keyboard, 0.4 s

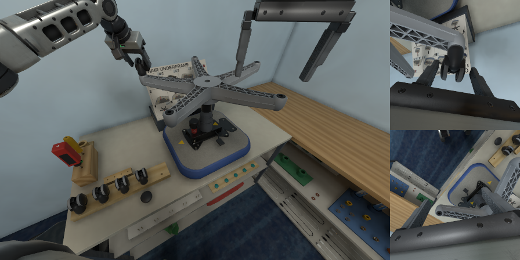R 145 90 253, 0 100 0, -98 0 17, 110. L -226 171 574, 8 84 54, -99 1 14, 66. Base. Head 10 44. Camera 615, 0 69 72, 100 0 0

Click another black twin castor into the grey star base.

L> a6 r44 s56 q2
